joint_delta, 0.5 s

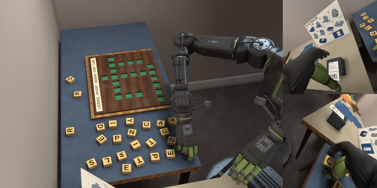R joints 72 61 -90 115 87 -44 -19, 410 -158 15, 0 1 -100, 37 93 1, 55, tips 15 12 124, 24 82 125, 6 81 125, -10 40 66, -21 39 60. L joints 105 36 -84 129 71 -95 92, 402 80 221, 1 0 -100, -100 0 -1, 96, tips 15 12 123, 21 -106 124, 4 -106 125, -13 -107 122, -28 -104 102. Torso joints 363. Base. Camera 934 306 1016, -38 -59 -71, -85 53 0

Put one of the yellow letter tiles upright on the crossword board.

R504504503504505494501462t500513499i500488499m500488499r500500499l500500499
